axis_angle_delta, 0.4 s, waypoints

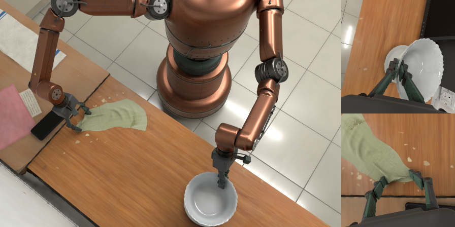R 456 -648 771, 14 25 -96, 85 -53 -1, 84. L 852 -83 867, 48 -3 -88, 63 -68 37, 6. Camera 1066 -331 2257, -36 6 -93, 15 99 0

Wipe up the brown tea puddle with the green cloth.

right position: 1.6 0.5 2.3; rotation: -0.11 -0.04 0.99 7.8; gripper: 8.1
left position: 0.1 -0.2 0.2; rotation: -0.73 -0.68 0.03 0.7; gripper: 0.0
